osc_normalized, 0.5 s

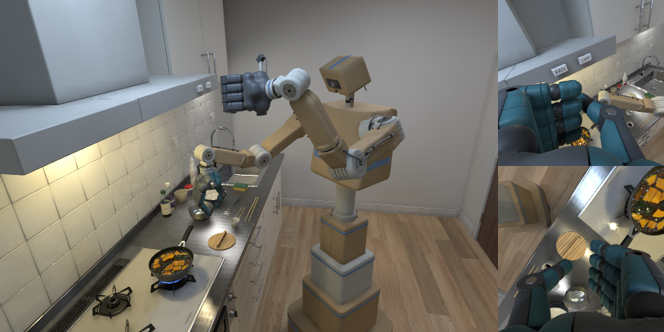R 662 -241 251, -1 0 -100, 99 -12 0, 33, tips 0 -31 180, 43 28 183, 14 28 183, -14 28 183, -43 28 183. L 654 35 793, 34 -91 -21, -92 -29 -25, 0, tips 0 0 181, 43 -9 145, 14 -9 145, -14 -9 145, -43 -9 145. Camera 1135 995 971, -46 -81 -37, -86 51 -6

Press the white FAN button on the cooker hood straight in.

[0.003, -0.005, -0.003, 0.000, 0.000, 0.000, 0.58, 0.000, 0.000, 0.000, 0.000, 0.000, 0.000, 0.000, 0.000, 0.000, 0.000, 0.000, 0.000, 0.000, 0.000, 0.000, 0.283, -0.258, 0.236, 0.000, 0.000, 0.000, 1.00, 0.000, 0.000, 0.000, 0.000, 0.000, 0.000, 0.000, 0.000, 0.000, 0.000, 0.000, 0.000, 0.000, 0.000, 0.000]
